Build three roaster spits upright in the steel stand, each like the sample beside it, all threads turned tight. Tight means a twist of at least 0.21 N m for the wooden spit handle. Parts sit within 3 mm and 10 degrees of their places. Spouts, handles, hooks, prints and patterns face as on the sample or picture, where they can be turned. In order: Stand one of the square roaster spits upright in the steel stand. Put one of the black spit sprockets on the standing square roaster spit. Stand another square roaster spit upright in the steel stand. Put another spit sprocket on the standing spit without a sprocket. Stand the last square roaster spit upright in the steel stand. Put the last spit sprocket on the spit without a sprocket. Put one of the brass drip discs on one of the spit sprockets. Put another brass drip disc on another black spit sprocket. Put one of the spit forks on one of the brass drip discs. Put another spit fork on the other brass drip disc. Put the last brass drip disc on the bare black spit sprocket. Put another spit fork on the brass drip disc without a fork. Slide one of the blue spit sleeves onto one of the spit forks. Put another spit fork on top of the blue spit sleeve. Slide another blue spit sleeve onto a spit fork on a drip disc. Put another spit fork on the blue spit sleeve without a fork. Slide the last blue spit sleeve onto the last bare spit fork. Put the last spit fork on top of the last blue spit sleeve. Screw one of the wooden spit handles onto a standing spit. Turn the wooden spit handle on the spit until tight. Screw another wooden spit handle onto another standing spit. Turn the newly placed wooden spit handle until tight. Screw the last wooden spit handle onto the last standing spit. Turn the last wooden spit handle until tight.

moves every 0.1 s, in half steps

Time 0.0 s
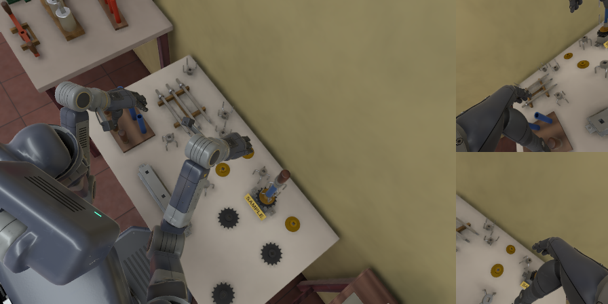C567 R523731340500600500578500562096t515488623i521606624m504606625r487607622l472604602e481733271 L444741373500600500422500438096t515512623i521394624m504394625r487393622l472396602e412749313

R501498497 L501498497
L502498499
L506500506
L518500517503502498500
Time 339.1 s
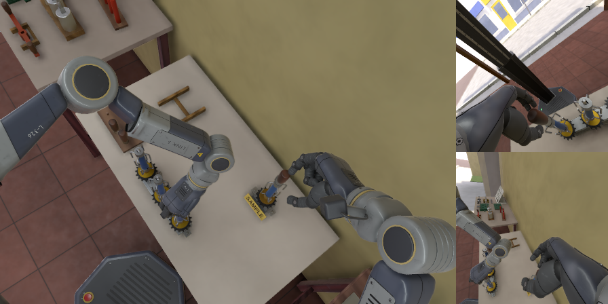C567 R544637287457590505512500599024t515520624i515574625m507543574r490540566l478539560e557640198 L488720298500600500570500572038t516480624i524427626m506428625r490459560l478460555e449628327

L496500499500416500500r500499504l501501504
L496498501500410500500t499499500
L496498499499408498500r500500503l500499503e428490544
L497498499499408498500r500500502l500500501
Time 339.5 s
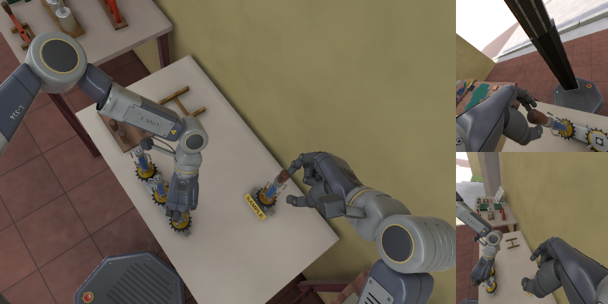C567 R544637287457590505512500599024t515520624i515574625m507543574r490540566l478539560e557640198 L488720298500600500508500600037t515479624i524427626m506428625r490459564l479461559e434627337

L497498499500408500500l500500501
L497498499500408500500r500501501
L496500499499412498500r500501501
L497498499499426498500
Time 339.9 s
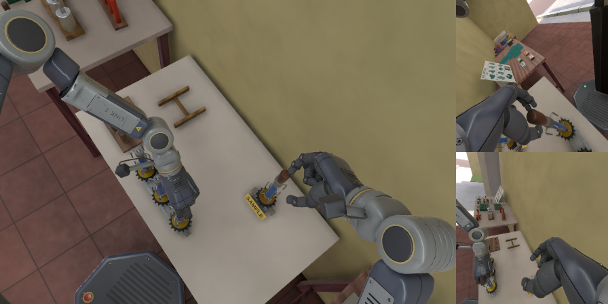C567 R544637287457590505512500599024t515520624i515574625m507543574r490540566l478539560e557640198 L488720298500600500444500583037t515479624i524427626m506428625r490460565l478461559e421621342

L498498501499444498500
L498500501499470498500
hold
hold
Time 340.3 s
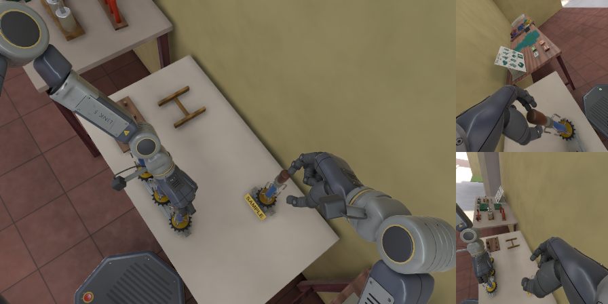C567 R544637287457590505512500599024t515520624i515574625m507543574r490540566l478539560e557640198 L488720298500600500429501570037t515479624i524427626m506428625r490460566l478461559e420616342

L499498498500500500500
hold
hold
Lt500496500i500505500m500504500
Lt500495500i500506500
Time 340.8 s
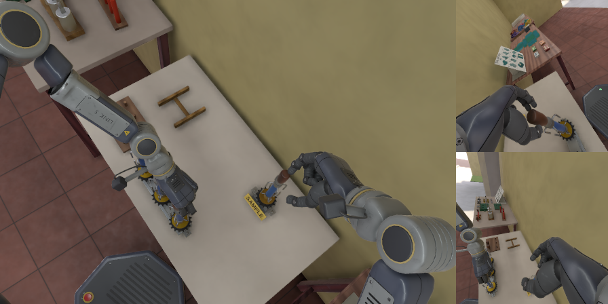C567 R544637287457590505512500599024t515520624i515574625m507543574r490540566l478539560e557640198 L488720298500600500429500570035t515478624i524428626m506428625r490460566l478461559e420616342

Lt500495500i500506500m500505500
Lt500496500i500506500m500505500
Lt500499500i500506500m500505500
Lt500501500i500506500m500505500
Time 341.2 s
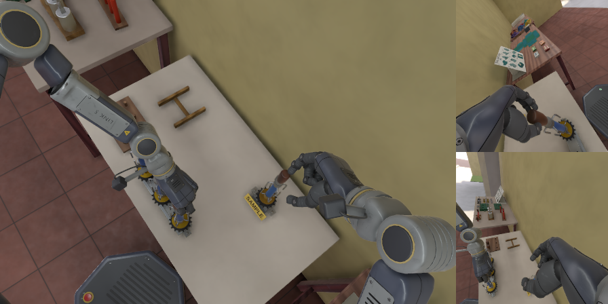C567 R544637287457590505512500599024t515520624i515574625m507543574r490540566l478539560e557640198 L488720298500600500429500570025t515475625i524435626m506434625r490460566l478461559e420616342

Lt500493498i499503499m500501499
Lt501485496i499504498m500503498r500500497l501499498
L496500501t501479494i498506497m500505497
Lt501482495i499508497m500507497r500500497l501500497
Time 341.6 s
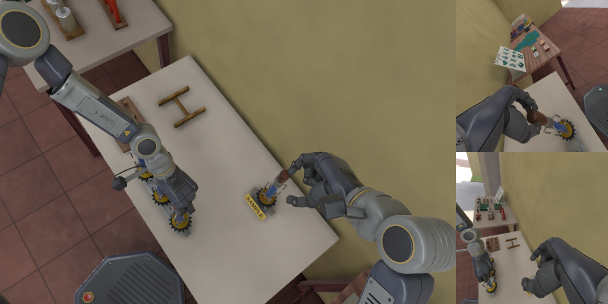C567 R544637287457590505512500599024t515520624i515574625m507543574r490540566l478539560e557640198 L488720298500600500429500570022t515473624i524436625m506434625r490460563l479460558e420616342

Li499509497m500508497r500500497l500500498
L497498499502496499500l500500498
L497498499502490499500r500500497l500500498
L499498498500484500500
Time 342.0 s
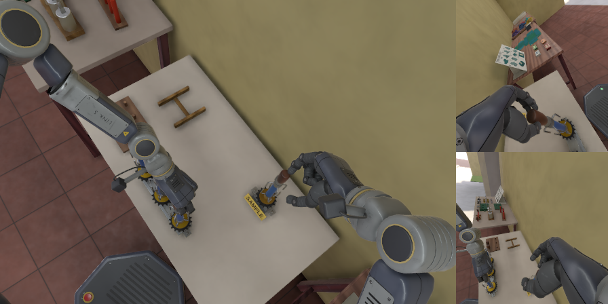C567 R544637287457590505512500599024t515520624i515574625m507543574r490540566l478539560e557640198 L488720298500600500426500568022t515472624i525436625m506434625r490460560l479460555e421615342

L497498499500482500500t502484496r500499497l500499498
L497498499500484500500
L497498499500488500500r500499498l500499498
L496498499500494500500
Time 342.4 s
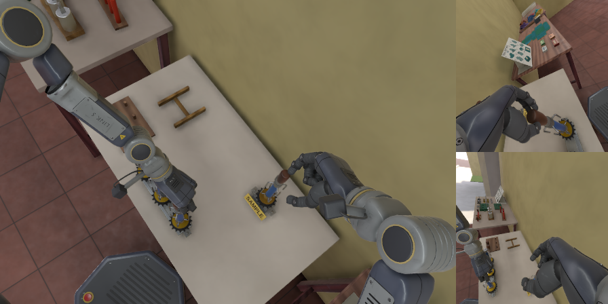C567 R544637287457590505512500599024t515520624i515574625m507543574r490540566l478539560e557640198 L488720298500600500419500558022t514473624i525437625m507434625r490459557l478459553e423612341

hold
Lt503483495r499499499l500499499
L497498499
Lt503487497i498506498m499506498
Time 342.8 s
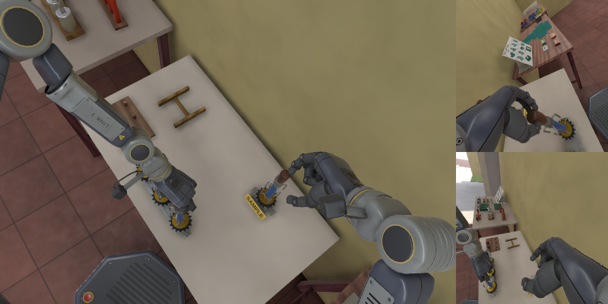C567 R544637287457590505512500599024t515520624i515574625m507543574r490540566l478539560e557640198 L488720298500600500418500558022t515472624i525436625m507434625r490458556l478458551e423612341

L497500499t501496499i499502499m500502499r501500500
Lt500501500i500499500m500499500r501501501l500501501
Lt500502500i501498500m500498500
Lt500503500i500497500m500497500
Lt500504500i500496500m500496500
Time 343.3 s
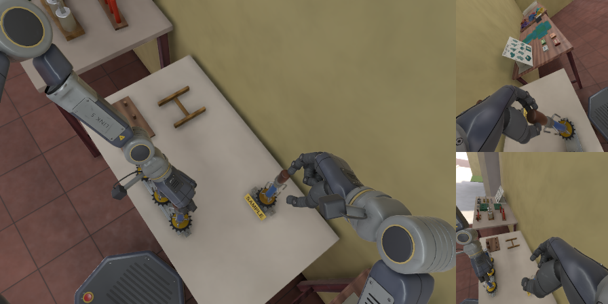C567 R544637287457590505512500599024t515520624i515574625m507543574r490540566l478539560e557640198 L488720298500600500418500558027t515475624i525434625m506432625r491459557l478459552e423612341

L497496499t500508500i500490500m500492500r500501502l501501502
L497484499i500491500r499499504l501501504
L497470499i499494500r499500505l501501503
L496458499
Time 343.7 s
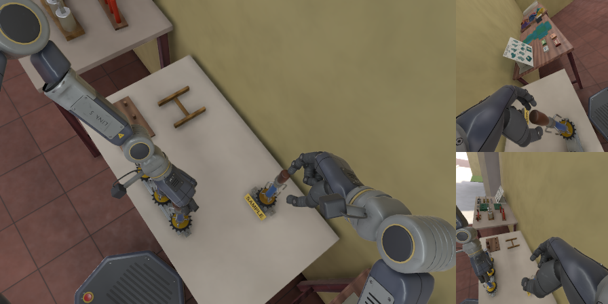C567 R544637287457590505512500599024t515520624i515574625m507543574r490540566l478539560e557640198 L488717298500600500418500558043t515482624i524424625m506424625r490459561l479460556e422609340

L495452497l500500502
L497458499r500500502l500500502
L497470499r500500502
L497484499r500500502l500500502
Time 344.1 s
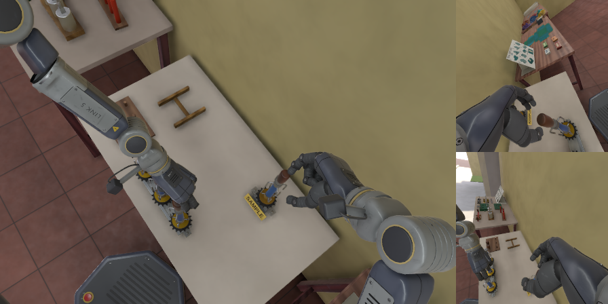C567 R544637287457590505512500599024t515520624i515574625m507543574r490540566l478539560e557640198 L488708298500600500418500558044t515483624i524424625m506424625r490459564l478461558e420601339

L497494499r500500502
hold
Ll501500501
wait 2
L497498499499498498500
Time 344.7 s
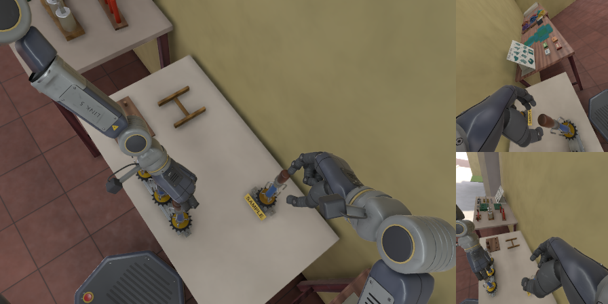C567 R544637287457590505512500599024t515520624i515574625m507543574r490540566l478539560e557640198 L488707298500600500418500558044t515483624i524424625m506424625r490459566l479461560e420600339

L503498501496494495500
L511496507495484489500
L517492516490474482500
L520488529488462476500
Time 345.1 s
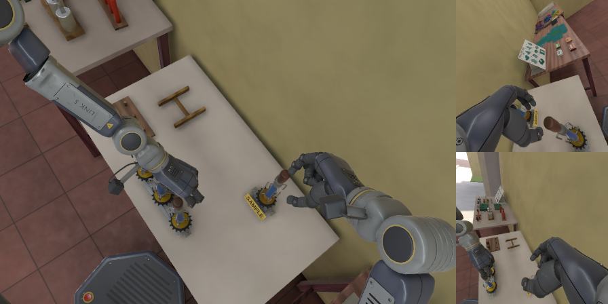C567 R544637287457590505512500599024t515520624i515574625m507543574r490540566l478539560e557640198 L492706300511599495411512544044t515483624i524424625m506424625r490459566l479461560e415604341

L519486548489450472500e430552524
L512488572492438473500e418566519
L496492595495428478500e405574511
L471498608498422486500e400574502
